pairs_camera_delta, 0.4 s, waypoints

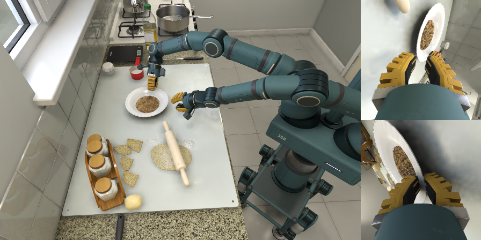R -147 -165 1203, -14 99 9, 15 -7 99, 5. L -14 -75 1051, -73 7 68, -50 -73 -46, 20. Camera 847, -1 -64 -76

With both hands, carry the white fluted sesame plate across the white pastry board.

R: position x=+10 y=+13 z=-10 rotation rx=+0.5 ry=-7.1 rz=-8.6 grip=-5 | L: position x=+0 y=+0 z=+0 grip=-2
